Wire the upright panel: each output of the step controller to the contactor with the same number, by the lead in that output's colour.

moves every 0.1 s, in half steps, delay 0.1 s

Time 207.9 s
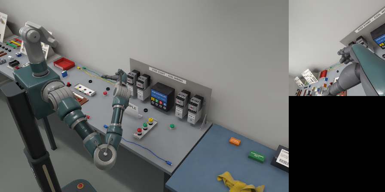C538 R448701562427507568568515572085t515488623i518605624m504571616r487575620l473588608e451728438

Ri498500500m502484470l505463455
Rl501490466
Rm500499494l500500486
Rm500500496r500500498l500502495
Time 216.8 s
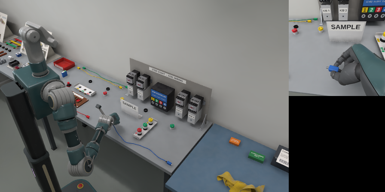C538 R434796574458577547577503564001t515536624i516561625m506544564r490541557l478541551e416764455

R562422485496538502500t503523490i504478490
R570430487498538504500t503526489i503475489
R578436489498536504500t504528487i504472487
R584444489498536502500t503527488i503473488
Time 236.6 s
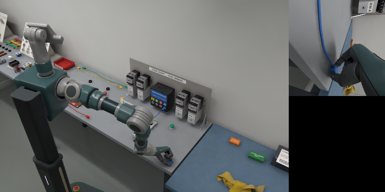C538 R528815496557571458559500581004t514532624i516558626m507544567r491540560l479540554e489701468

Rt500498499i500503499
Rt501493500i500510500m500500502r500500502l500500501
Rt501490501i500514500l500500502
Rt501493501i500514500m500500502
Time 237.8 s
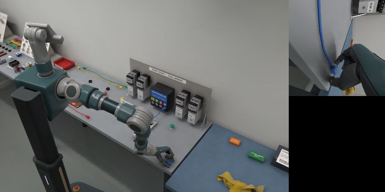C538 R528815496557571458559500581021t514521625i515571626m506543573r490540566l478539559e489701468

R492482500m500501501l501500501
R488474502t501501500
R480480504t499502500
R480490502
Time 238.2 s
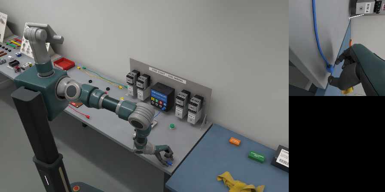C538 R526811496557571458559500581021t517521624i515571626m506544574r490540566l479539560e490698470

R488498500
Rt499501500
R498498500
hold
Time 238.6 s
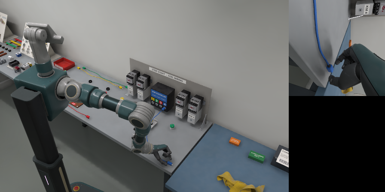C538 R524811497557571458559500581019t515523624i515571626m506544574r490540566l479539560e490697470

R500500500
R504504500500498500500
R506504500
R506504500500498502500
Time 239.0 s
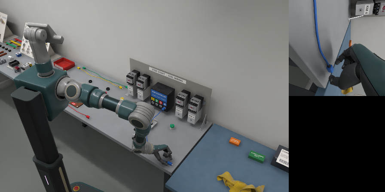C538 R525811497558571459558500581019t515524624i515571626m506544574r490540566l479539560e490697470

R506506500500496502500
R508506500
R506506500500498500500
R504506500
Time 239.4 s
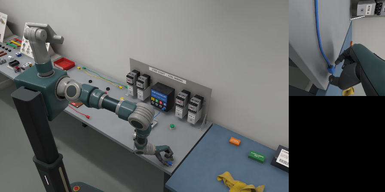C538 R527813497558571460557500582019t515524624i515571626m506544574r490540566l479539560e490698470

R504508500
R502508500
R500508500
R498510500
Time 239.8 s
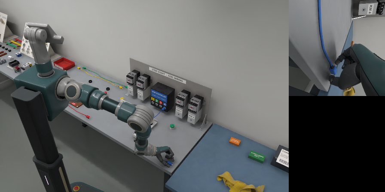C538 R528815496558571460557501582019t515524624i515571626m506544574r490540566l479539560e489700469

R498498500
Rt502500500
hold
hold
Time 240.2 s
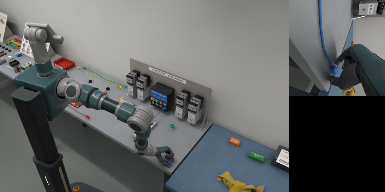C538 R528815496558571460557501582019t514523624i515571626m506544574r490540566l479539560e489700468

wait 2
Rt501501500i500497500
Rt501505500i500493500
hold
Ri500493499
Rt501504500i501493500
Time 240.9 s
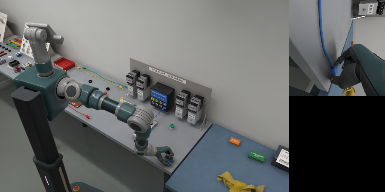C538 R528815496558571460557501582012t514527624i515565626m506544574r490540566l479539560e489700468

Rt501504500
Rt500504500i500495500
Rt500504500i500493500
Rt500505500i501493500
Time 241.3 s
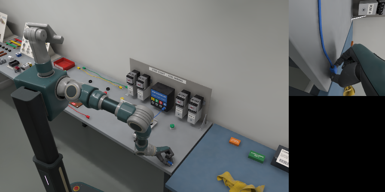C538 R528815497558571460556500583006t515531624i516559626m506544574r490540566l479539560e489700468

Rt501510497i502489496m500500499r500500499l500500499
Rt502521492i504479490m500500497r500500497l500500497
Rt504530486i506470483
Rt503524490i505476488m500500497r500500497l501500497
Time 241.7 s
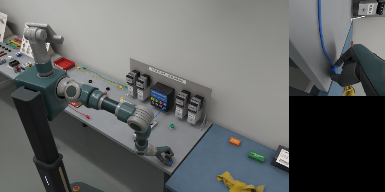C538 R528815497558571460556500583003t515533624i516557626m506544572r490540564l479539558e489700468

Rt503522492m500500497r500500497
Rt502517494i503482492m500500497r500500497l501500498
Rt502513496i503486494m500500497r500500497l500500498
Rm500500497r500500497l500500498
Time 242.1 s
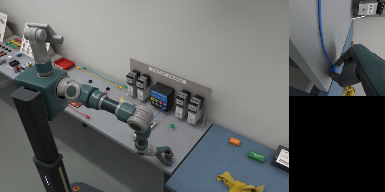C538 R528815497558571460557500582003t515533624i516557626m506544569r491540561l479539555e489700468

Rt502511497i502487496
R498500500500498500500t500505499i500494499m500500501r499500500
Rt499500500i499500500r500500502l500500501
Rt500499500i500501500
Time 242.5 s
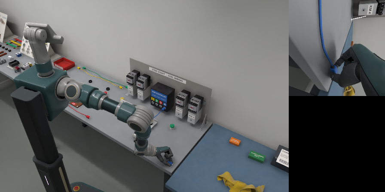C538 R528815496558571461556500583004t514531624i516557626m506544568r490540559l479539553e489700468

Ri500502499
Rt501499499i500503499
Rt500497500i499506500l501500501
Rt500490500i499514500m500500502r500500502l500500502
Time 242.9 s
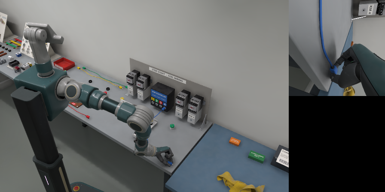C538 R528815496558571461556500583007t515530624i516559625m506544569r491540561l479539555e489700468

Rt500491500i499514500m500499504l500499502
Rt501495500i500507500r500500502l500499502
Ri500500501m500500503r499500502l500500502
R494488502i500498500m500500502l500500502
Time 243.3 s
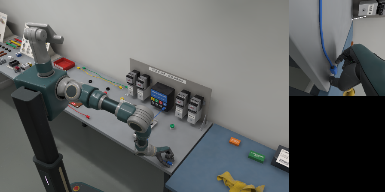C538 R528815496558571461556500583022t514521624i515573625m506543572r491540563l479539557e489700468

R490476502i500498500r500500502
R484478502t500501500l500500501
R478486502500500498500t500502500r500501501
R482494502
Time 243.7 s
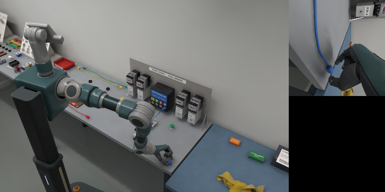C538 R526811497558571461556500583020t515522624i515571626m506543574r490540565l478539559e491696471

hold
hold
hold
R500500500
R502502500498498500500
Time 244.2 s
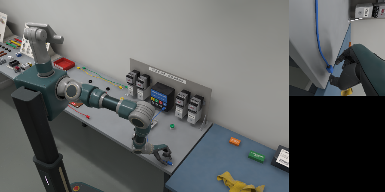C538 R524811497559571461556500583019t515523624i515571626m506543574r490540566l478539559e491696471

R506504500
R508506498500498500500
R508506498500496500500
R506506498500496500500
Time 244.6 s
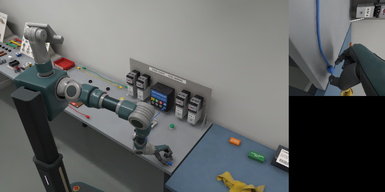C538 R526812497559570461554501584019t515523624i515571626m506543574r490540566l478539559e490697470

R504506498
R504506500500498500500
R504506500
R502508500
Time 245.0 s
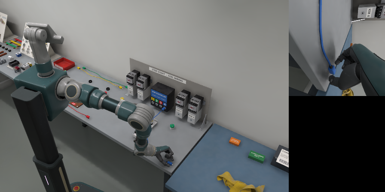C538 R528814497560571462553501585019t515523624i515571626m506543574r490540566l478539559e490699469

R500510500
R498510500
R498498500
hold
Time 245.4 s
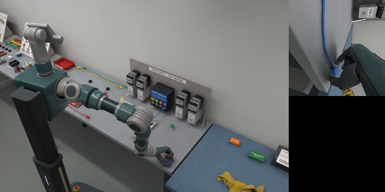C538 R528815497560570462553500585019t513523624i515571625m506543574r490540566l478539559e489701468

hold
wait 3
Rt501502501i500496500
Rt501504501i500494500
Rt501505500i500494500
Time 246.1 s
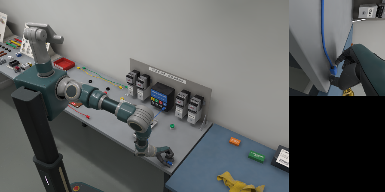C538 R528815497560571462553501585018t514523624i515570626m506543574r490540566l478539559e489700468

Rt501507500i500494500
Rt501506500i500494500
Rt501505500i501494500
Rt501506500i501493500
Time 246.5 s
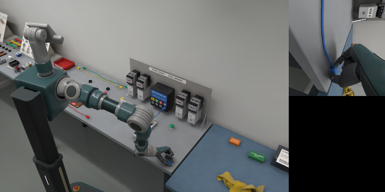C538 R528815497560571462553501585008t514529625i515562626m506543574r490540566l478539559e489700468

Rt501506500i501493500
R496500498t500502499i500496499
Rt502514495i503485494m500500499r500500499l501500499
Rt503526489i505474487m500500497r500500497l501501497
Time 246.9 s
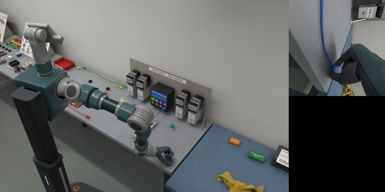C538 R528815497560571462553501585004t515532625i515559627m506543574r490540566l478539559e489700468

R498500500t504530487i506471485
Rt504532485i506468483m500500497r500500497l501500497
Rm500500497r500500497l500500498
Rt504528488i506471486m500500497l500500498
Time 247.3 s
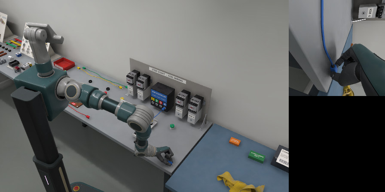C538 R528815497560571462553501585001t515534624i516558626m506544571r490540562l479540556e489700468

Rt504531486i506469483m500500497r500500497l500500498
Rm500500497l500501498
Rm500500497r500501497l500501498
Rm500500497l500501498
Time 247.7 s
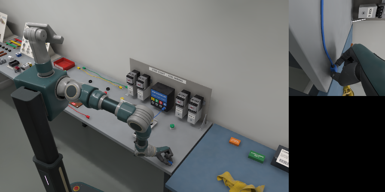C538 R528815497560571462553501585001t514534624i516558626m506544567r490540559l479540553e489700468

Re492506484
Rt505531486m500501498r499501499l500501499e486512476
Re484514474
R496502500e479514468
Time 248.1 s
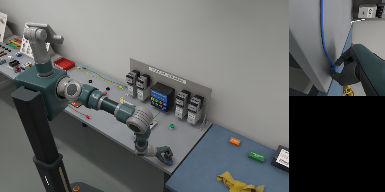C538 R528814497560570462553501585001t514534624i516558626m506544564r490541557l478541551e488701466

Rm500500499r500502499e473520462
R496502498e465524455
Re457528449
R498502496e449534445
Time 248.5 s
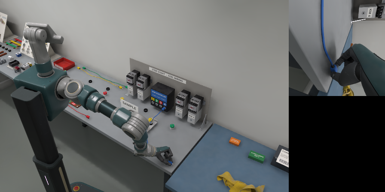C538 R528814497560570462553500585002t514534624i516558626m506545563r490543556l478542551e483704459

Re443540447
R498502494e441542453
Re439546459
R498502496e437548463
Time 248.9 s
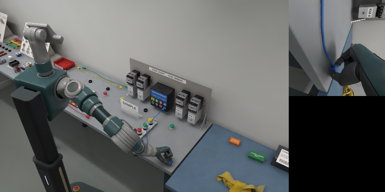C538 R528814497561570463552500585002t514534624i516558626m506545563r490543556l478542551e472712448

R496502496498500502500e438550471
Re438550477
R498504496e440550483
R498504496e442550489
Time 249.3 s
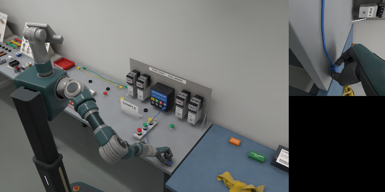C538 R528814497560570463552500585002t514535624i516558626m506545563r490543556l478542551e459721441

Re444550495
R498504496e446548501
R496506496500502502500e448548505
Re450546509
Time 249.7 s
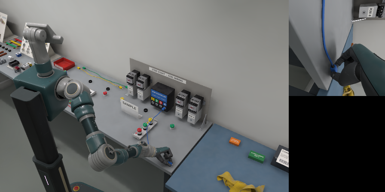C538 R528814497561570463552500586002t514535624i516558626m506545563r490543556l478542551e446731439

Re454544513
R496506496e456542515
Re458540517
R496508496498500502500e462540521
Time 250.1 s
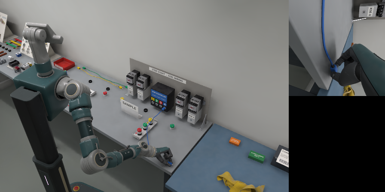C538 R528814497561570463552499585002t514535624i516558626m506545563r490543556l478542551e436741441

Re464538523
R496508496e466536525
R498498494498498502500e482514508
R502480488496492502500t506531486e510476480
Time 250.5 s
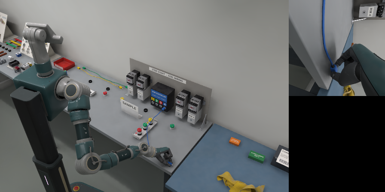C538 R528814497561570463552499585002t514535624i516558626m506545563r490543556l478542551e428749446

R510456488496484502500e539438457
R516440496496476502500t505524490i504475488e559410449
R522436506494470502500t504516494i502483493m500501499r500500499l500501499e575396455
R528436518492468502500t504514495i502485494e587392469
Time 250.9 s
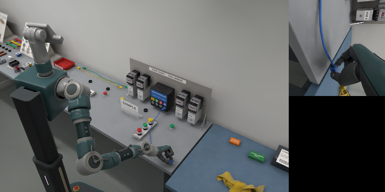C538 R530806495564570468542503591002t515534624i517558626m506545563r490543556l478542551e433737438

R533442531492466504500t503515495e594394486
R533454541492468504500t501515495l501499500e580424505
R533464549492468502500e562460517
R537468557492466500500e560474525
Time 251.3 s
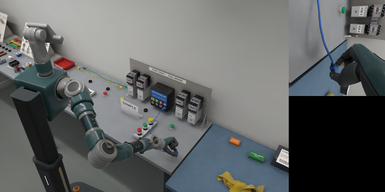C538 R537794500568571481519509598003t517533624i516558626m506546562r490543555l478542550e451717435

R539472565492466500500e571472535
R541478575492464500500e581466547
R541484579492464500500e583466557
R539490581492466500500e571486559
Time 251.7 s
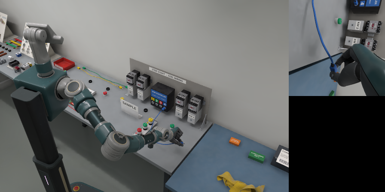C538 R546788514572570494493515599003t517534624i516558626m506546562r490543555l478542550e465711442

R535496581494468498500e553518559
R531498581494468498500e545532561
R529500580494468498500t500518494i503481493m500499501r500500501l500500501
R525504572494470498500t501521492i504478491
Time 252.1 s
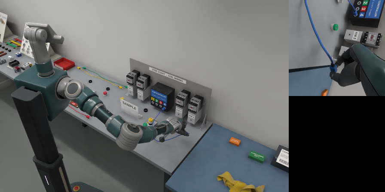C538 R555788532572569508470521593003t517534624i516558626m506546562r490543555l478542550e478712455

R521506564494472498500t501524491i504475489
R515510558494470496500t503529488i506471486
R507514558496468496500t503532486i507469484
R495522550496466496500t502529487i505471485
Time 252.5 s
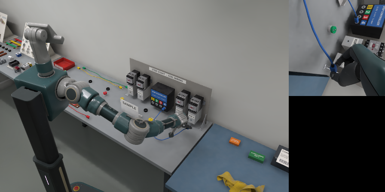C538 R561790547570568520450526583002t516534624i517557626m507545563r490543556l478542551e484719468

R481526534494466494500t501521492i504478491m500501499r500500499l500500499
R472524516494468494500t501517494i503482493
R470514503496472494500t501514495i502484494
R480504498498476496500
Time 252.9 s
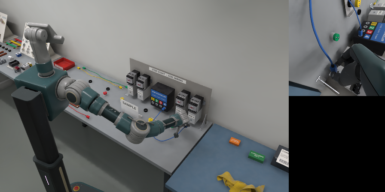C538 R558796556565567535432531567003t515534624i516558626m507546562r490543555l478542550e484727476

R496494500498482498500i503484494
R506488506498490498500
hold
hold
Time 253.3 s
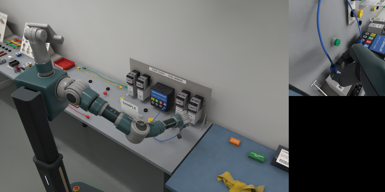C538 R556796557562566543425534556003t515534624i516558626m507546562r490543555l478542550e484729478

R496498498500500500500
hold
hold
hold
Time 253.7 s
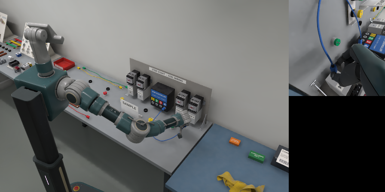C538 R557796557561566543424534556003t515534624i516558626m507546562r490543555l478542550e485729479

hold
R496496496
hold
R496496498
hold
